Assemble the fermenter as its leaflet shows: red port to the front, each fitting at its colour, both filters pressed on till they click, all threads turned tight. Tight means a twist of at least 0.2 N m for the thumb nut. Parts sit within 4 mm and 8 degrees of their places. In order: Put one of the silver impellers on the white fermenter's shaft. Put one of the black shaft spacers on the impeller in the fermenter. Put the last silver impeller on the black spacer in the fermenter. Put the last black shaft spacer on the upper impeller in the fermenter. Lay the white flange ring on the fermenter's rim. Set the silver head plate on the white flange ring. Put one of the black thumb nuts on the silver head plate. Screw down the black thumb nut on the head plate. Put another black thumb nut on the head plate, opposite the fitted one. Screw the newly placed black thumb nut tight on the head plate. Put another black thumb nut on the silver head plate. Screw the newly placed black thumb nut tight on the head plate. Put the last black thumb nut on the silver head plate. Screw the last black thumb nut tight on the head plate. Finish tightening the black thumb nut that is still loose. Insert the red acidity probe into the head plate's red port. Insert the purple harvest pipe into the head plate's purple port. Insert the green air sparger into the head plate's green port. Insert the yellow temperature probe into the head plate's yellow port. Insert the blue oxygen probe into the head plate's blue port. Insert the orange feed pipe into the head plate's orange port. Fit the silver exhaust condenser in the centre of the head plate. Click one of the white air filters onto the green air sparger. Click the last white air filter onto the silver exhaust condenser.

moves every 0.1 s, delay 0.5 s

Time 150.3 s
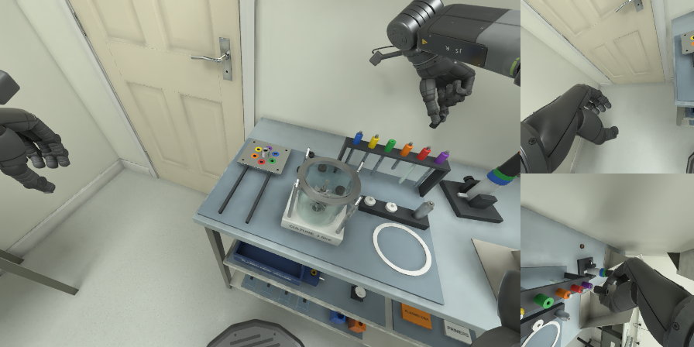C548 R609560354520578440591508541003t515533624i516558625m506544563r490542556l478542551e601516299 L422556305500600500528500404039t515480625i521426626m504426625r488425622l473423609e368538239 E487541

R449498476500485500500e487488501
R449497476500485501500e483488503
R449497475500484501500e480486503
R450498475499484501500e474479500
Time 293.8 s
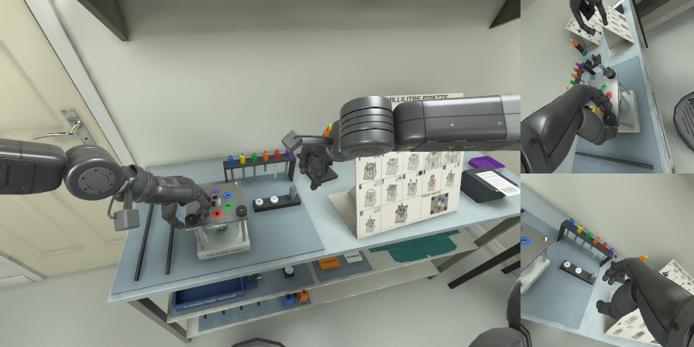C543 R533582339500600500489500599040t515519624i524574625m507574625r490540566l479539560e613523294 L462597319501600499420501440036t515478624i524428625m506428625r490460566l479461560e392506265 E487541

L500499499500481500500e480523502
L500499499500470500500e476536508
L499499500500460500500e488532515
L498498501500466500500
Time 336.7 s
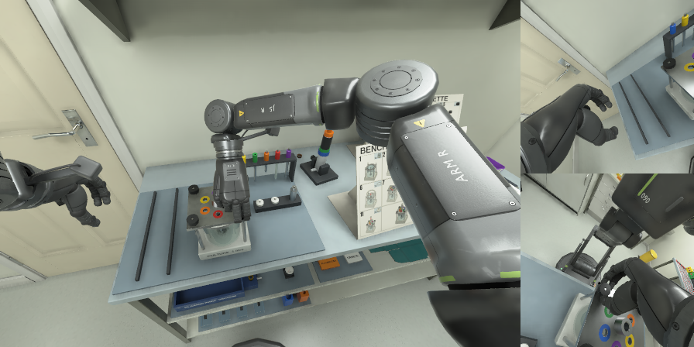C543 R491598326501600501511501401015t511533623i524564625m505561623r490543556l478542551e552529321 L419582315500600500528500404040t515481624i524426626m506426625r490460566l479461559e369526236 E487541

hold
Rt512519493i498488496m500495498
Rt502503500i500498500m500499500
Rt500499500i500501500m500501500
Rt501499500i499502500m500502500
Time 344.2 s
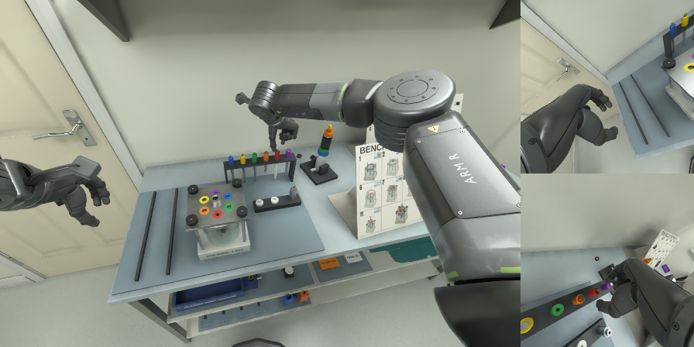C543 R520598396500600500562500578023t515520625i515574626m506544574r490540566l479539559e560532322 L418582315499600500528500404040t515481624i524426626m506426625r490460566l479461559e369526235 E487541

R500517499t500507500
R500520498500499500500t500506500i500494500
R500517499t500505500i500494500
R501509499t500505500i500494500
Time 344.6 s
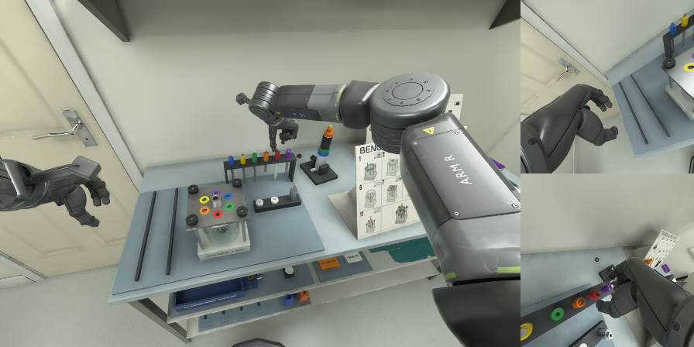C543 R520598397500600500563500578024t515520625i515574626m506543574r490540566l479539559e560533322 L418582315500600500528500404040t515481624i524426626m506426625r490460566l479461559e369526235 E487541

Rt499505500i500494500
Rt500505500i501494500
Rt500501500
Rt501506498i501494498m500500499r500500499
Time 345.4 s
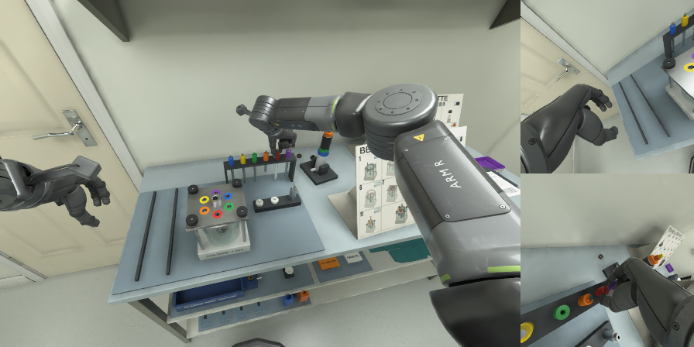C543 R520607397500600500562500578006t515532625i515562626m506543574r490540566l479539559e559537323 L418582315499600500528500404040t515481624i524426626m506426625r490460566l479461559e369526235 E487541

Rm500500497r500500497
Rm500500497r500500497l500500498
Rm500500497r500500497l500500498
R501498499
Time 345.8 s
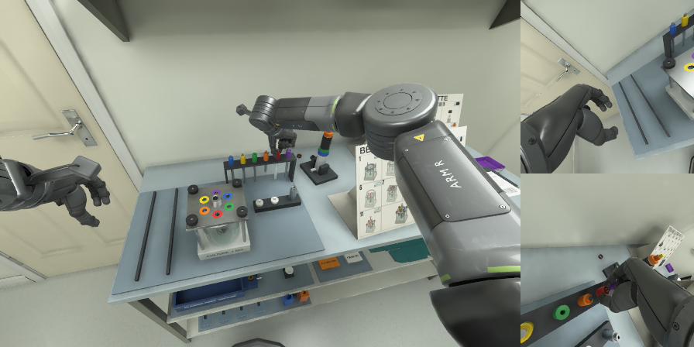C543 R520607397500600500562500578004t515533624i516560625m506543572r490540564l479539558e559537323 L418582315500600500528500404040t515481624i524426626m506426625r490460566l479461559e369526235 E487541

Rm500500497r500501498l500501498
hold
R501499499m500500497r499501498l500501498
hold
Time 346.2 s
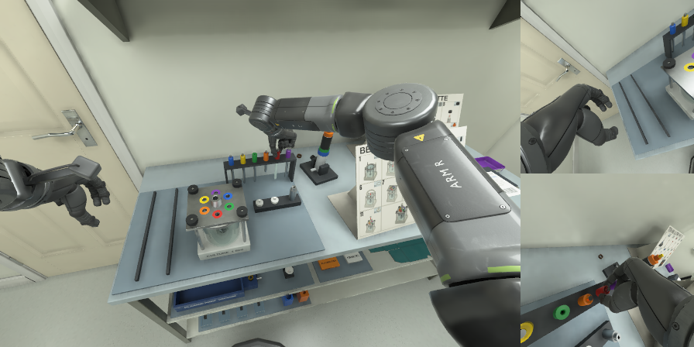C543 R520607397500600500562500578004t515533624i516560625m506544569r490540560l479540555e559537323 L418582315500600500528500404040t515481624i524426626m506426625r490460566l479461559e369526235 E487541

R501492499
R501481499m500501499r500502499
R501466499
R501454499
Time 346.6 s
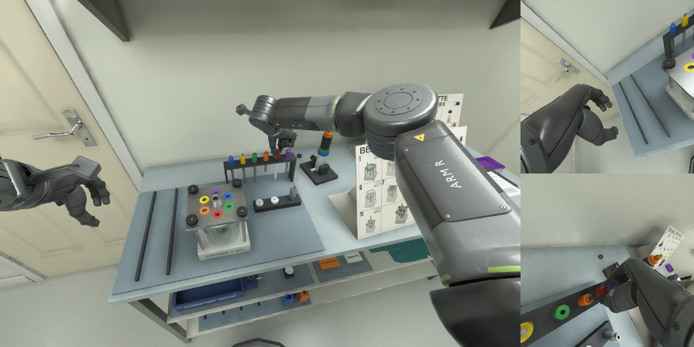C543 R519607397500600500562500578004t515533624i516560625m507544565r491541558l479541552e559537323 L418582315500600500528500404040t515481624i524426626m506426625r490460566l479461559e369526235 E487541

R501446499
R501444499
R499445495
R494447488e496472491
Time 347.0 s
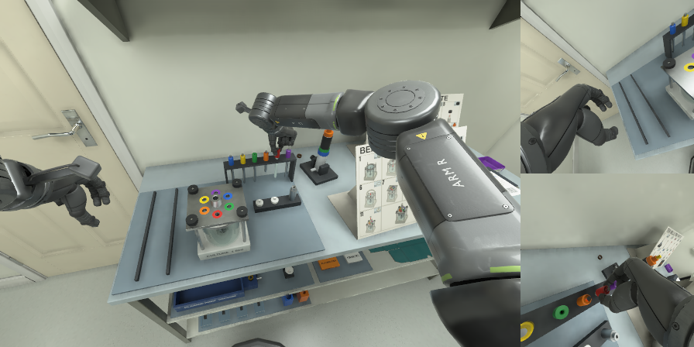C543 R519602397500600500562500578004t515533624i516560625m507544563r490542556l478541551e560534322 L418582315500600500528500404040t515481624i524426626m506426625r490460566l479461559e369526235 E487541

R488452478
R482461467
R478472459
R476480454
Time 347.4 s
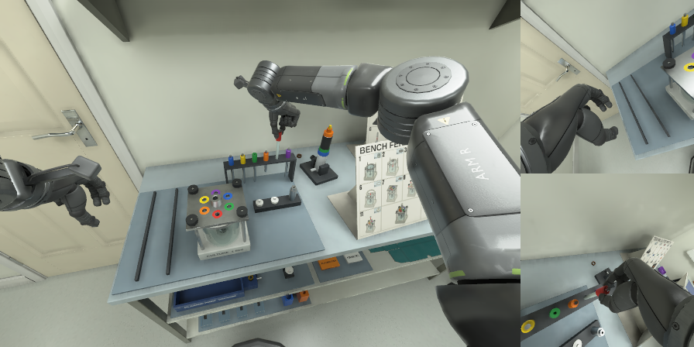C543 R520581397500600500562500578004t515533624i516560625m507545563r490543556l478541551e560524320 L418582315500600500528500404040t515481624i524426626m506426625r490460566l479461559e369526235 E487541

R474487452
R473492452
R473495452
R472497450
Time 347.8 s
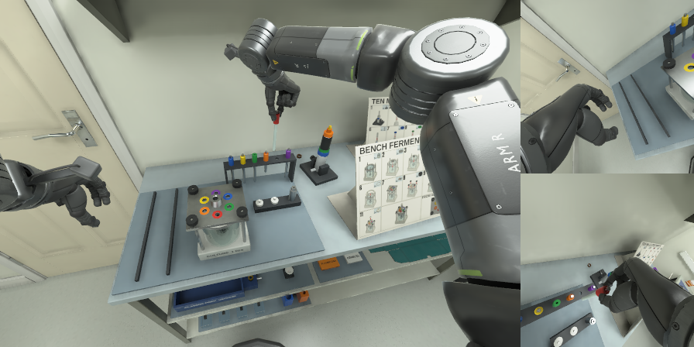C543 R514564387500600501562499578004t515533624i516560625m507545563r490543556l478541551e560513316 L418583315500600500528500404040t515481624i524426626m506426625r490460566l479461559e369526236 E487541

R473498450
R473499451499500501500e482489492
R474500452
R474502451
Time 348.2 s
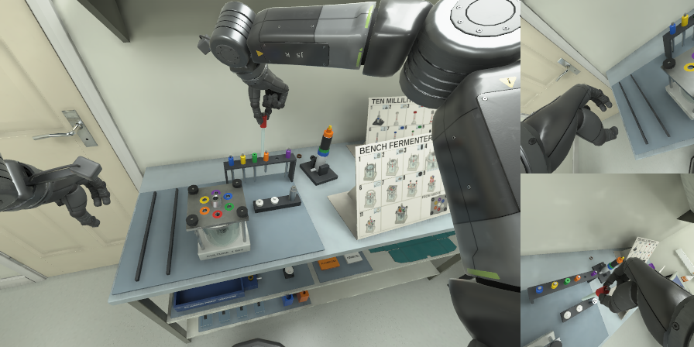C543 R504560371500600501562499578004t515533624i516560625m507545563r490543556l478541551e559509313 L418583315500600500528500404040t515481624i524426626m506426625r490460566l479461559e369526236 E487541

R474504453
R474507455
R479510463
R486513473
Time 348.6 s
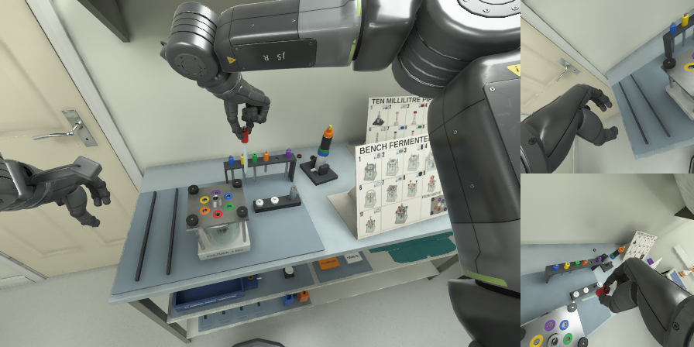C543 R492559352500600501562500578004t515533624i516560625m507545563r490543556l478541551e553504310 L418583315500600500528500404040t515481624i524426626m506426625r490460566l479461559e369526236 E487541

R493511484
hold
R501501498
hold
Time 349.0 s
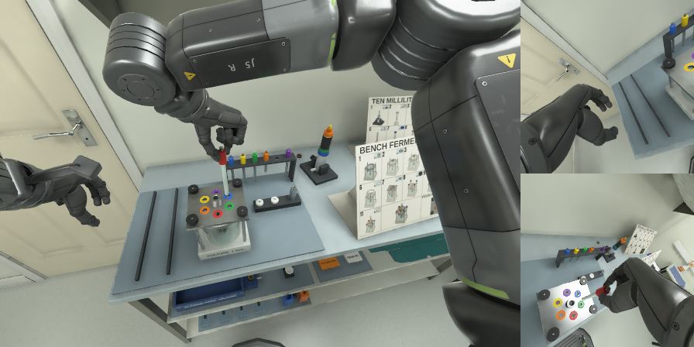C543 R481561333500600500562500578004t515533624i516560625m507545563r490543556l478541551e544502308 L419582315500600500528500404040t515481624i524426626m506426625r490460566l479461559e369526236 E487541

hold
hold
R500500499501500499500
R500502499
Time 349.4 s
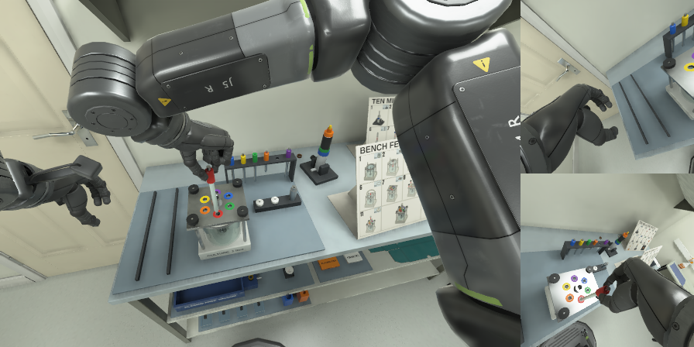C543 R477566326500600500562500578004t515533624i516560625m507545563r490543556l478541551e539502307 L419582315500600500528500404040t515481624i524426626m506426625r490460566l479461559e369526236 E487541

R501504499501500499500
R501505499
R501505499
R501505500
hold
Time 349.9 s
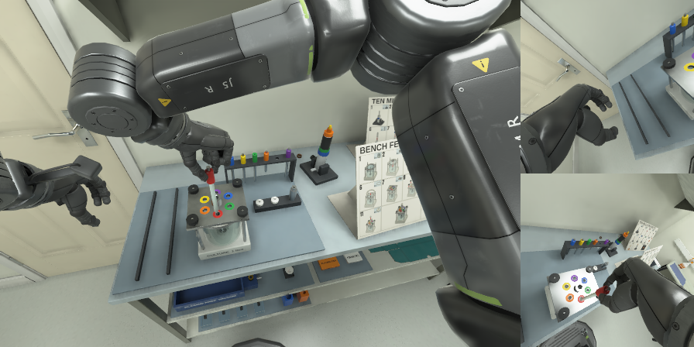C543 R477566326500600500562500578004t515533624i516560625m507545563r490543556l478541551e538502307 L419582315500600500528500404040t515481624i524426626m506426625r490460566l479461559e369526236 E487541

hold
hold
R502510499
R502522499
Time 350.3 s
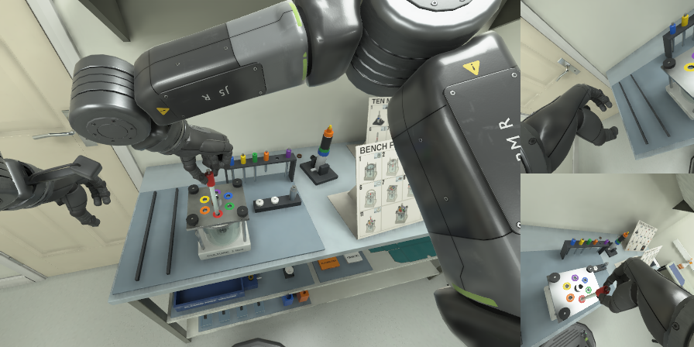C543 R476568325501600501562499578004t515533624i516560625m507545563r490543556l478541551e537503308 L419582315500600500528500404040t515481624i524426626m506426625r490460566l479461559e369526236 E487541

R501532499
R500534499
R501537499
R502536499e494526512
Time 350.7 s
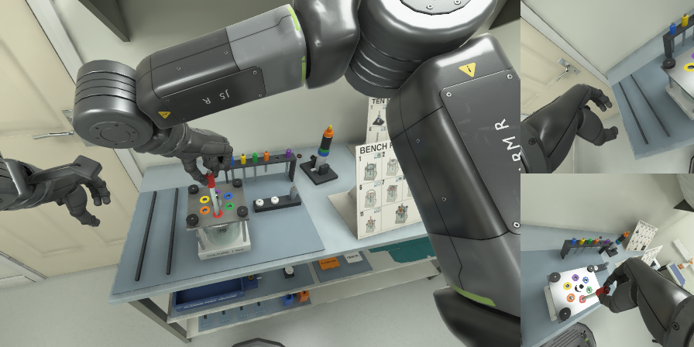C543 R476569326501600501562499578004t515533624i516560625m507545563r490543556l478541551e537504308 L419582315500600500528500404040t515481624i524426626m506426625r490460566l479461559e369526236 E487541

R502530500e495527512
R501522500e497524510
R501511499501500500500e497514505
hold
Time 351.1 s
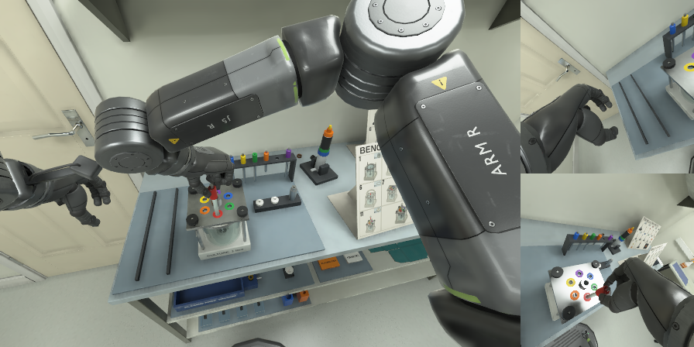C543 R476580325501600501562499578004t515533624i516560625m507545563r490543556l478541551e535509311 L419582315499600500528500404040t515481624i524426626m506426625r490460566l479461559e369526236 E487541

R501499499
hold
hold
hold
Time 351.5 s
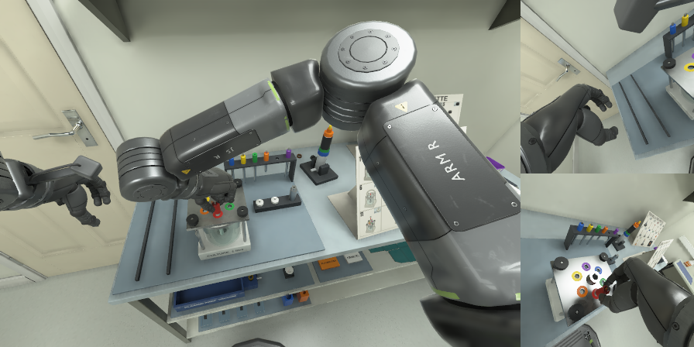C543 R477593326501600501562499578004t515533624i516560625m507545563r490543556l478541551e534518315 L419582315500600500528500404040t515481624i524426626m506426625r490460566l479461559e369526236 E487541

Rt501511497i502489497
Rt500504499i500496499
Rt500499500i500501500
Rt500499500
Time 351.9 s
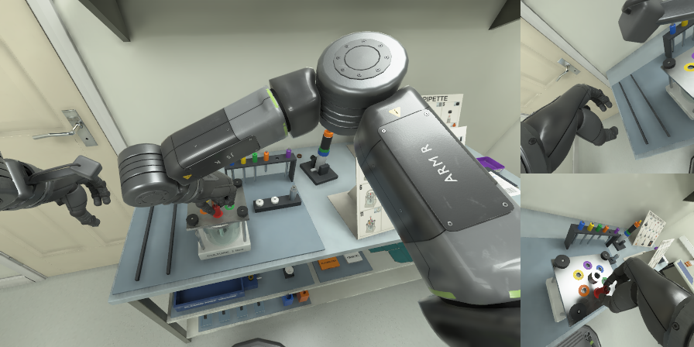C543 R476594326501600501562498578004t515533624i516560625m507545563r490543556l478541551e533520315 L419582315500600500528500404040t515481624i524426626m506426625r490460566l479461559e369526236 E487541

Rt500498500i500502500
Rt500498500i500502500
Rt500495500i500505500m500500502r500499501l500499501
Rr500497503l501498503
Rm500499507r500498506l500498505
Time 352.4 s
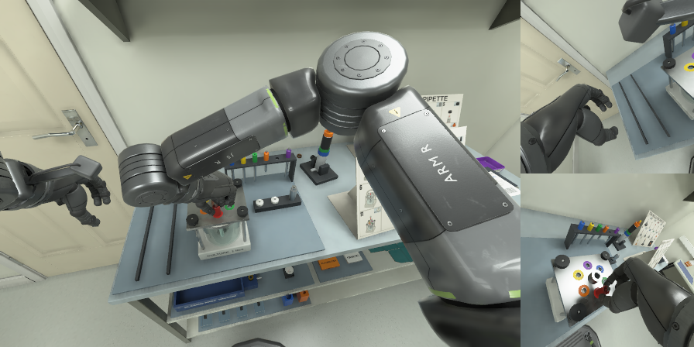C543 R476594326501600501562498578006t515532624i515562626m507545563r490543556l478541551e533520315 L419582315500600500528500404040t515481624i524426626m506426625r490460566l479461559e369526236 E487541

Rm500500506r500499504
Rt500499500r500500503
Rm499501503r500500502l501500502
Rr500500502
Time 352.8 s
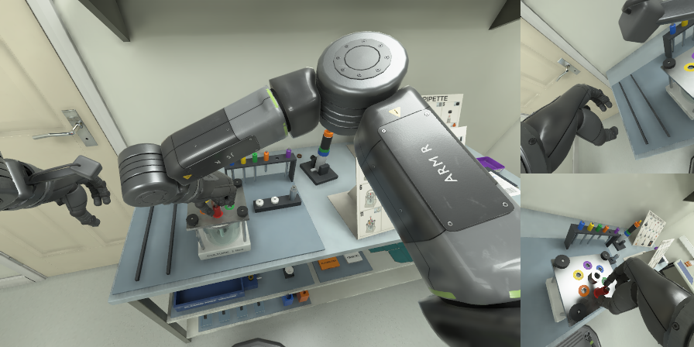C543 R476594326501600501562498578012t515528624i515566626m507545564r490542556l478541551e533520315 L419582315500600500528500404040t515481624i524426626m506426625r490460566l479461559e369526236 E487541

Rm500500502r500500502l501500502
Rm500500502r500500502l500500502
Rr500500502
R501492499t500495500i500505500m500500501r500500502
R501479499t500494500i500506500m500499501l500500501
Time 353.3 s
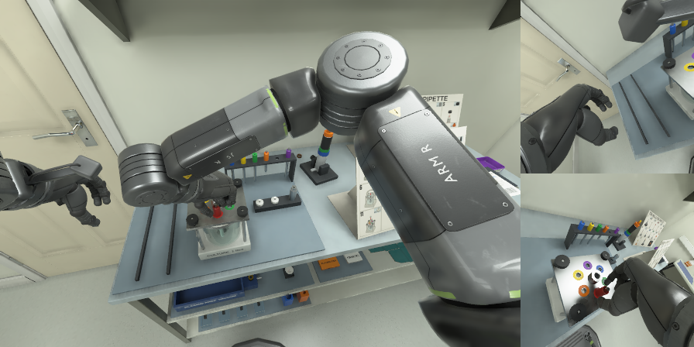C543 R476594326501600501562498578015t515526624i515568626m506545572r490540563l479539557e533520315 L419582315500600500528500404040t515481624i524426626m506426625r490460566l479461559e369526236 E487541

R508474508
R519481524m500499501
R529493537
R533500543
R533504544
R532505543
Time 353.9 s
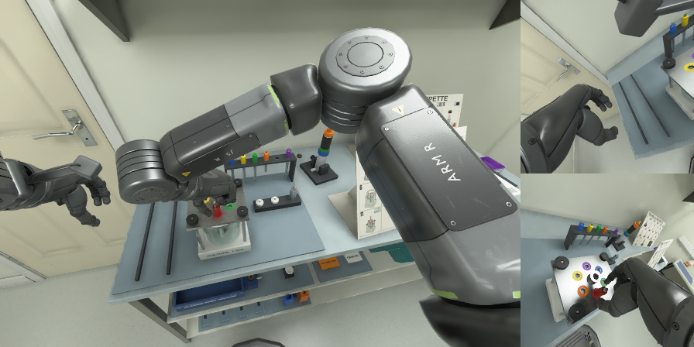C543 R476591325501600501562498578021t515522624i516572626m506544573r490540566l478539559e534518315 L419582315500600500528500404040t515481624i524426626m506426625r490460566l479461559e369526236 E487541

R532505543500500500500
R532506542
R533507543500500501500
R533506543
